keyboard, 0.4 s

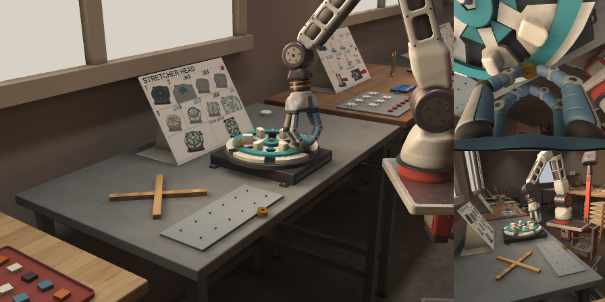R 219 491 1426, 8 97 -23, 95 0 32, 20, tips 18 -18 146, 18 18 146, -18 5 141, -18 -5 141. Base. Camera 584, -1 34 94, 100 2 0

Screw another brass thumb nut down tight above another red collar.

> a2 f1 w4 x16 middle 0 4 1 ring 0 -3 1
